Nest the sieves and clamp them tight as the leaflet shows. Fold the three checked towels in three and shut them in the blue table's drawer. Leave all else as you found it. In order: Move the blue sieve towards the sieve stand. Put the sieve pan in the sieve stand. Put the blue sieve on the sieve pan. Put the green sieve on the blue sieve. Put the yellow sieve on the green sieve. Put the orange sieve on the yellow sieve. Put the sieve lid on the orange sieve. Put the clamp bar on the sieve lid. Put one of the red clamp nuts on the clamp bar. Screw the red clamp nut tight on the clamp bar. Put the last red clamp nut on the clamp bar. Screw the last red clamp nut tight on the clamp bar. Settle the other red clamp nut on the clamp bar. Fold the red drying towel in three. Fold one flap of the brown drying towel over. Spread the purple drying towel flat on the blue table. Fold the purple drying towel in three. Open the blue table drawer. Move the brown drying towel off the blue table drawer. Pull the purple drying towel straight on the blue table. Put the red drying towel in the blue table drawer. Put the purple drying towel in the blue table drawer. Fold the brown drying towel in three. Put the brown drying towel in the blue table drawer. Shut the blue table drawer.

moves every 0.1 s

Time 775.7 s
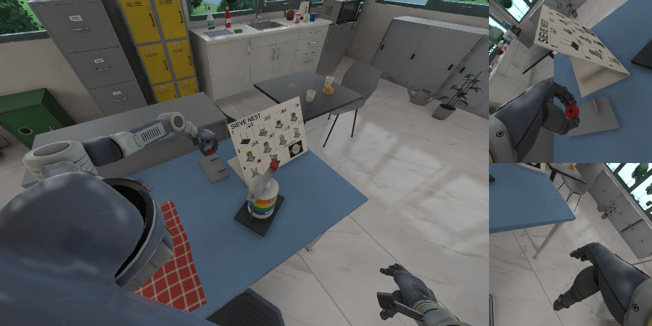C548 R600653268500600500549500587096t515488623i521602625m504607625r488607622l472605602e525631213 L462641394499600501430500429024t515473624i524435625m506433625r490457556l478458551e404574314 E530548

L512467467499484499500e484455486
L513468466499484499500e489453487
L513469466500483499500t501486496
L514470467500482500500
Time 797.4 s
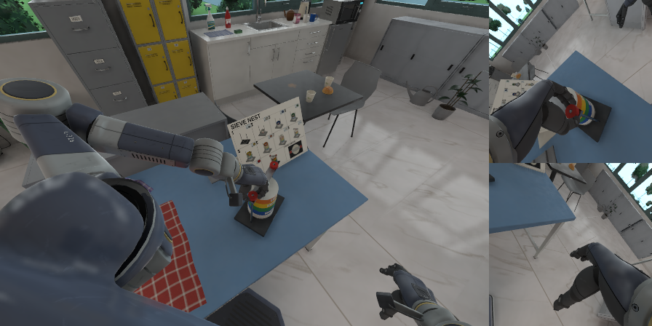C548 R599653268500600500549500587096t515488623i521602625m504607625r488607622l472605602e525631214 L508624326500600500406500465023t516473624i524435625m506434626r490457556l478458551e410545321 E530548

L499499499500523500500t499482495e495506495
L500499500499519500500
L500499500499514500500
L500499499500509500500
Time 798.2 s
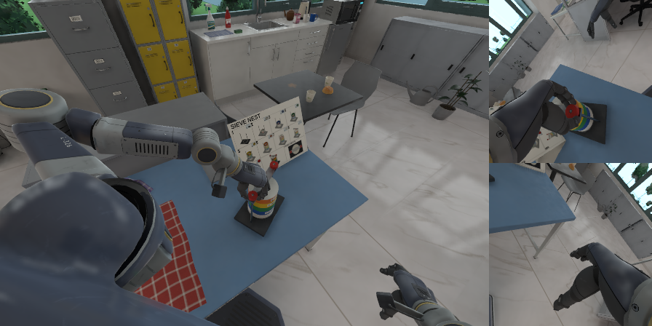C548 R599653268500600500549500587096t515488623i521602625m504607625r488607622l472605602e525631214 L508623326501600500400501492023t516473624i524435625m506434625r490457556l478458551e408549319 E530548

Lt498484495i499506498m499509496
hold
L500499499500503500500
L500499499500507500500t499482494i499507498m500510496
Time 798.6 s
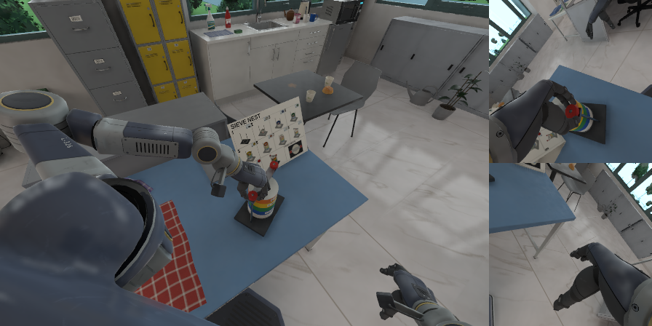C548 R599653268500600500549500587096t515488623i521602625m504607625r488607622l472605602e525631214 L508623326501600500400501495023t516472624i524435625m506433625r490457556l478458551e408549319 E530548

L500499500500512500500
L500499500500518500500i499508498m500511496
L500499499500523500500e505519507
L500499499500525500500t498482495
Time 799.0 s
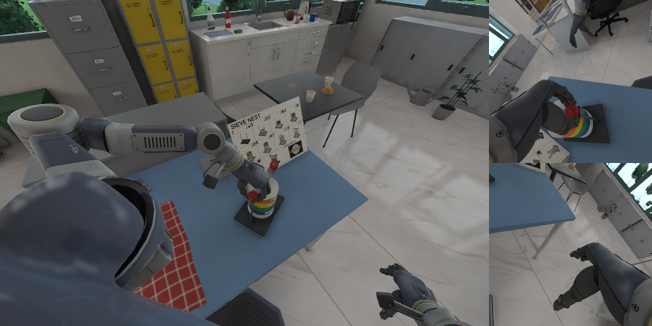C548 R599653268500600500549500587096t515488623i521602625m504607625r488607622l472605602e525631214 L508623327501600500403501523023t516472624i524435625m506433625r490457556l478458551e408557320 E530548

L500499500500526500500
L500499500500526500500
L500499499500527501500e516509515
L500499499500527501500
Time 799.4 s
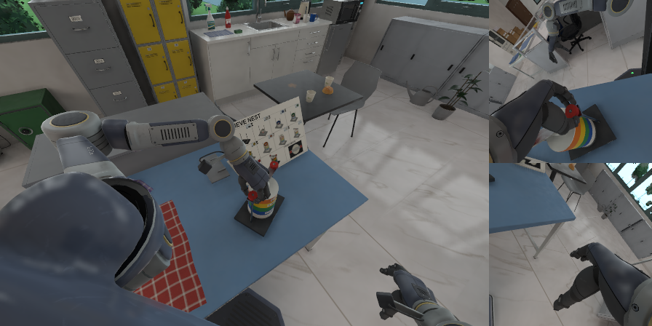C548 R599653268500600500549500587096t515488623i521602625m504607625r488607622l472605602e525631214 L507623327500600500419500559023t515472624i524435625m506433625r490457556l478458551e413563325 E530548

L501499500500526500500
L500499500500526500500e521504515
L500499499500527500500t498483495i499507498m500510496
L501499499500527501500e525498516
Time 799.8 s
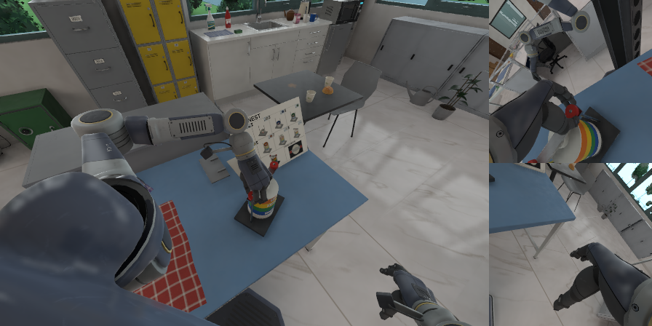C548 R599653268500600500549500587096t515488623i521602625m504607625r488607622l472605602e525630214 L507623327501600500448501585023t515472624i524435625m506433625r490457556l478458551e422566331 E530548

L501499499500526501500t499484495
L501499499500526500500
L501499499500524500500e523498511
L501499499500520500500
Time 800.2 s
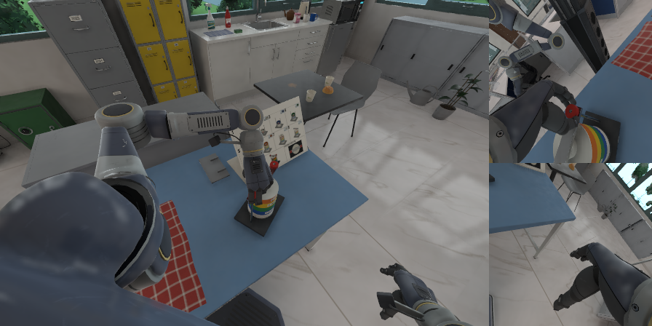C548 R599653268500600500549500587096t515488623i521602625m504607625r488607622l472605602e525631213 L507623327501600500481500598023t515472624i524435625m506433625r490457556l478458551e431565337 E530548

L501499499500514501500
L501499499500509501500
hold
Lt499483495m500512496
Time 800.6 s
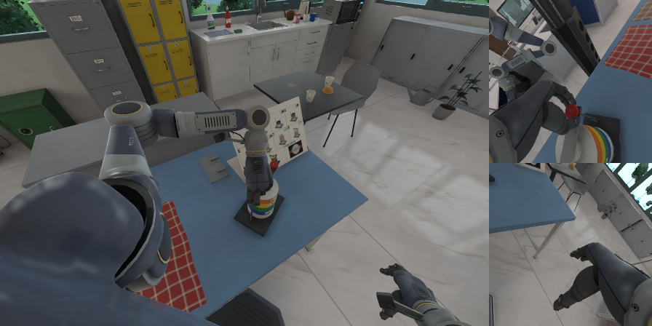C548 R599653268500600500549500587096t515488623i521602625m504607625r488607622l472605602e525631214 L507623327500600500492500600023t515472624i524435625m506433625r490457556l478458551e435565338 E530548

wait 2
Lt499488497i499505499m499508497
Lt500496499i500501500m500502499
Lt500501500i500499500m500499500
Lt500502500i500498500m500498500
L500499498t500503500i500497500m500497500
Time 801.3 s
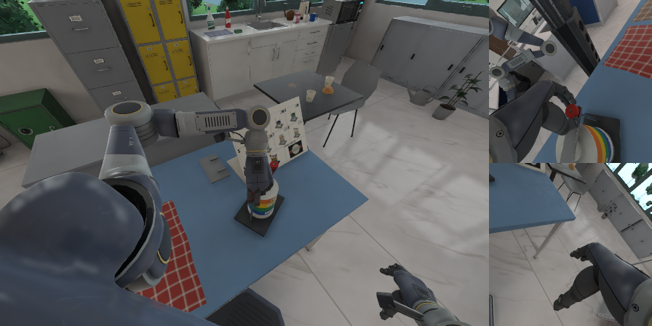C548 R599653268500600500549500587096t515488623i521602625m504607625r488607622l472605602e525631213 L507623327500600500492500600027t515474624i524433625m507431626r490457556l478458551e435565338 E530548

Lt500504500i500496500m500496500
Lt500507500i500493500m500494500r500501502l500501501
Lr500502506l501502505
Lr500501504l500502504
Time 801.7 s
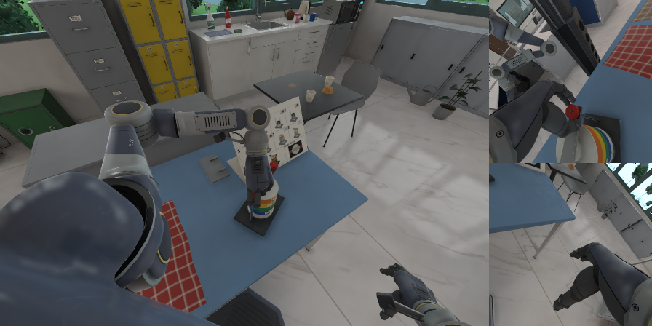C548 R599653268500600500549500587096t515488623i521602625m504607625r488607622l472605602e525631213 L507623327500600500492500600040t515480624i524427625m507425626r490458558l478459553e435565338 E530548

Li500498500r500503504l501501506
Lr500502504
Ll501500504
hold
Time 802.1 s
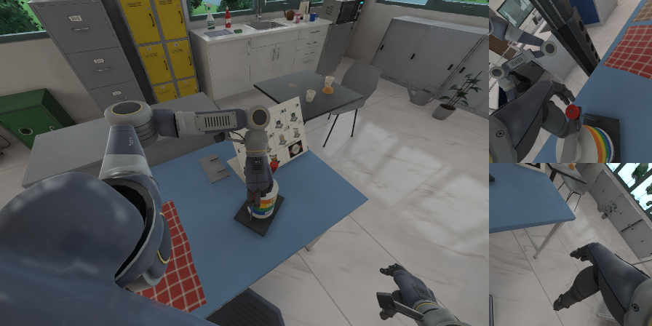C548 R599653268500600500549500587096t515488623i521602625m504607625r488607622l472605602e525631213 L507623327500600500492500600042t515482624i524425625m507424626r490461564l479461559e435565338 E530548

Lr500499501
Lr500499501
Lr500499501
Le499509499
Lr500500501e499518498
Le500519498
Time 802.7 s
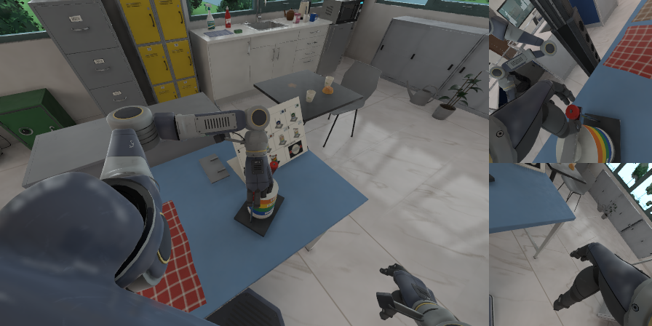C548 R599653268500600500549500587096t515488623i521602625m504607625r488607622l472605602e525630213 L507623327500600499492501600043t515482624i524425625m507424626r490460566l479460560e435569338 E530548

L500500499501496500500
L500499499500491500500
L500499498500482500500
L500500498500472500500
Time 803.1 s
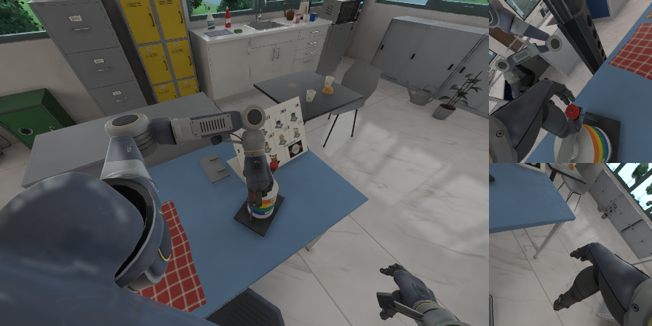C548 R599653268500600500549500587096t515488623i521602625m504607625r488607622l472605602e525631213 L507623327500600500477500597043t515482624i524425625m507424626r490460566l479460560e431572336 E530548

L500500498500463500500e467504482
L500499498500458500500
L500499498500455500500
L501499498500454500500e466498474
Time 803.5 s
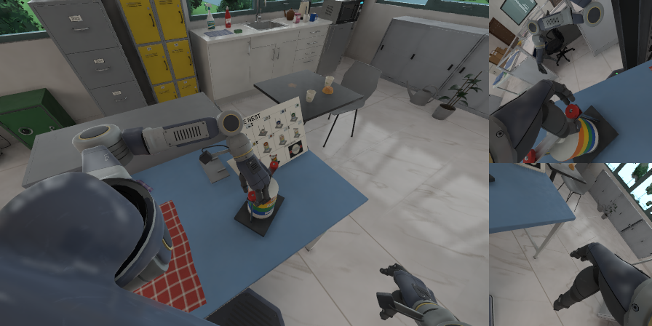C548 R599653268500600500549500587096t515488623i521602625m504607625r488607622l472605602e525631213 L507623327500600500426500567043t515482624i524425625m507424626r490460566l479460560e417574327 E530548

L502499498500455500500
L501499498500455500500e476485479
L501499499500457499500
L501499499500460500500e490489490
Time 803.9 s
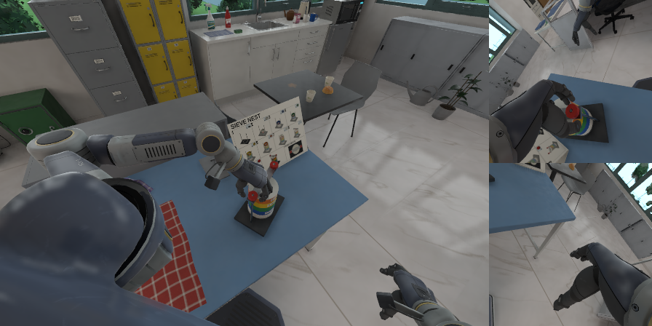C548 R599653268500600500549500587096t515488623i521602625m504607625r488607622l472605602e525631214 L508623327500600500400500506043t515482624i524425625m507424626r490460566l479460560e406569317 E530548

L502500498500462500500
L502500499500462500500e503507502
L501499499500462500500
L501499500500459500500
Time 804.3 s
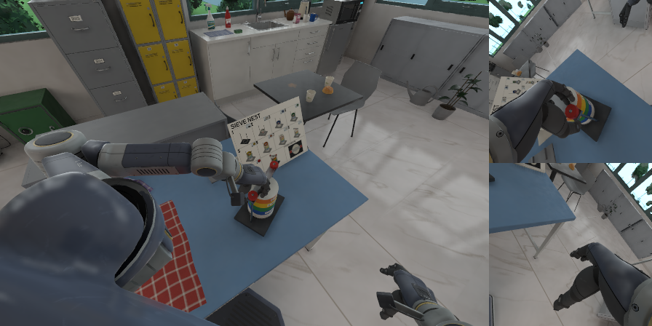C548 R599653268500600500549500587096t515488623i521602625m504607625r488607622l472605602e525631214 L508623326500600499412499452043t515482624i524425625m507424626r490460566l479460560e406571318 E530548

L501499501501455500500
L502499501501453500500
L502499501501453500500e561524535
L501500500500454501500e564508535
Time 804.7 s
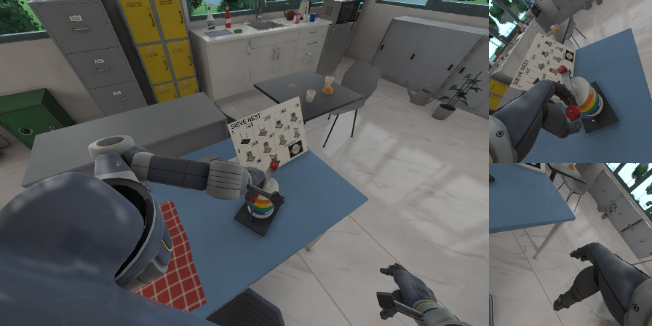C548 R599653268500600500549500587096t515488623i521602625m504607625r488607622l472605602e525631214 L509623327501600500462500407043t515482624i524425625m507424626r490460566l479460560e425583330 E530548

L500500500500454501500e565490532
L500500500500455501500e563469528
L500499500500457502500e555450524
L499498500500460502500e547450514
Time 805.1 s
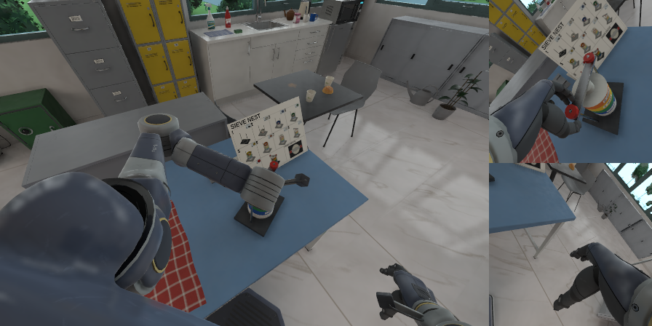C548 R599653268500600500549500587096t515488623i521602625m504607625r488607622l472605602e525631213 L508623327501600500527500404043t515482624i524425625m507424626r490460566l479460560e450571342 E530548

L499498500500464501500e535462506
L499499500500473500500e520473502
L499499500500483500500e513480500
L499500499499492500500
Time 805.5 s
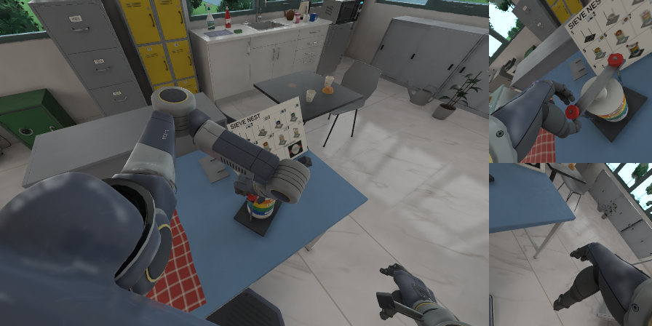C548 R599654268500600500549500587096t515488623i521602625m504607625r488607622l472605602e524630214 L508623328500600500564500423043t515482624i524425625m507424626r490460566l479460560e461559343 E530548

L500500499
L500500499500500500500
hold
Lt500497500i500503500m500504499
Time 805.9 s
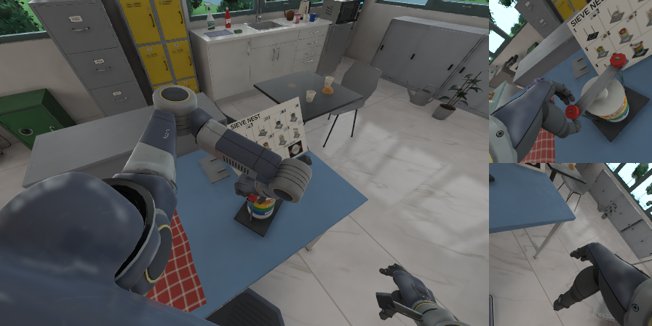C548 R599654268500600500549500587096t515488623i521602625m504607625r488607622l472605602e524630214 L508624328500600500565500424042t515482624i524425625m507424626r490460566l479460560e461559343 E530548

Lt500489500i500511500m500511499
Lt500496500i499502500m500503499r500500499
Li500502500m500501500r499500500
Lt500497500i500504500m500504500
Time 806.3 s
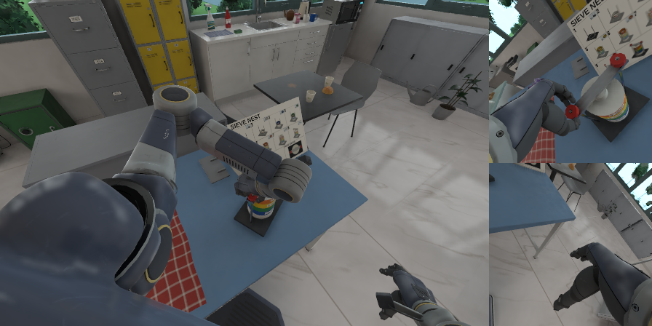C548 R599654268500600500549500587096t515488623i521602625m504607625r488607622l472605602e524630214 L508624327500600500565500424031t515476624i524430625m507430625r490460566l479460560e461559343 E530548

Lt500497500i500505500m500504500r500500501
Lt500496500i500504500m500504500
Lt500496499m500502499r500500499
Lt501488497i499505498m499506498r500500497l500500498
Lt501481494i498508497m499509496
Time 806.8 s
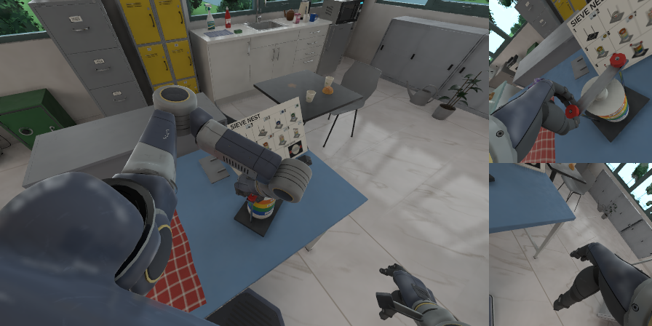C548 R599654268500600500549500587096t515488623i521602625m504607625r488607622l472605602e524630214 L508624327500600500565500424024t515473624i524435625m506433625r490460565l479460559e461559343 E530548

Li499508497r500500497l501500497
Lt501487497i499506499m500507498r500500497
Lr500500497l501499498
Lr500500497l500500498
L499499499t500487497r500500497l500500498
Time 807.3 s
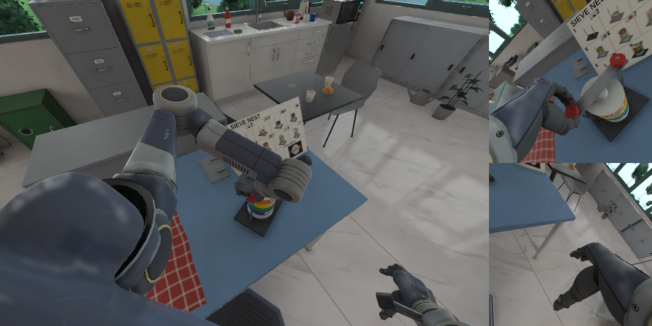C548 R599654268500600500549500587096t515488623i521602625m504607625r488607622l472605602e524630214 L508624328500600500565500424024t515473624i523436625m506433625r490460561l479460556e461559343 E530548

hold
L499499499500502500500t500487497r500499497l500499498e501494499
L499499499500505500500e500486499
L500499498500511500500e500477498
